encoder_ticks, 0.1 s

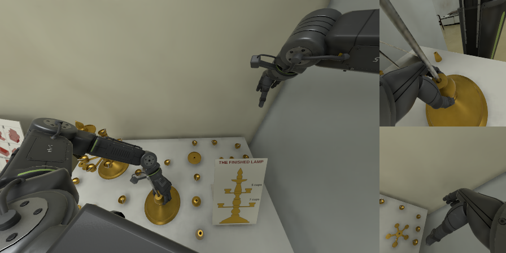R joints 131 29 -115 99 -90 67 -111, 556 -82 1205, 0 0 -100, 100 0 0, 81, tips 13 -10 103, 18 89 104, 3 90 105, -11 90 102, -24 88 86. L joints 71 63 -122 114 109 -42 -64, 244 203 800, -33 9 -94, 17 99 3, 35, tips 13 -11 104, 20 -60 105, 5 -58 105, -9 -36 47, -18 -35 43. Torso joints 767. Base. Camera 130 27 1439, 66 22 -72, 32 -95 0
3537,2378,742,3176,1021,2809,790,81,13,-10,103,18,89,104,3,90,105,-11,90,102,-24,88,86,2855,2761,659,3348,3291,1569,1315,35,13,-11,104,20,-60,105,5,-58,105,-9,-36,47,-18,-35,43,767,0,0,2048

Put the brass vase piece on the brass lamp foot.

3537,2377,742,3174,1022,2809,789,81,13,-10,103,18,89,104,3,90,105,-11,90,102,-24,88,86,2854,2758,658,3344,3288,1569,1317,34,13,-10,105,20,-61,105,5,-58,105,-9,-35,47,-18,-35,43,767,0,0,2048
